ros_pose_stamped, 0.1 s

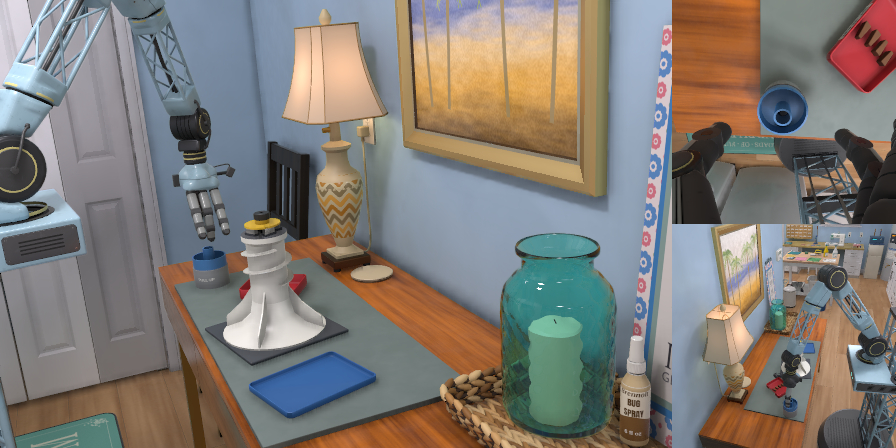R 525 196 934, -1 -1 -100, -12 -99 1, 129, tips 0 -78 176, 30 124 157, 0 75 178, -30 125 157. Camera -22 -1596 1414, 45 85 -26, 87 -49 -8
pose: {position: {x: 0.5255, y: 0.1959, z: 0.9342}, orientation: {x: 0.998, y: -0.059, z: -0.003, w: 0.004}}
gripper: {position: 0.1292}
thumb: {thumb_x: 0.0000, thumb_y: -0.0775, thumb_z: 0.1762}
index: {index_x: 0.0303, index_y: 0.1243, index_z: 0.1572}
middle: {middle_x: 0.0000, middle_y: 0.0749, middle_z: 0.1784}
ring: {ring_x: -0.0303, ring_y: 0.1247, ring_z: 0.1570}

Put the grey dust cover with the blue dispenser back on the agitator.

pose: {position: {x: 0.5250, y: 0.1967, z: 0.9267}, orientation: {x: 0.999, y: -0.042, z: 0.002, w: 0.001}}
gripper: {position: 0.1296}
index: {index_x: 0.0303, index_y: 0.1242, index_z: 0.1573}
middle: {middle_x: 0.0000, middle_y: 0.0752, middle_z: 0.1782}
ring: {ring_x: -0.0303, ring_y: 0.1241, ring_z: 0.1578}
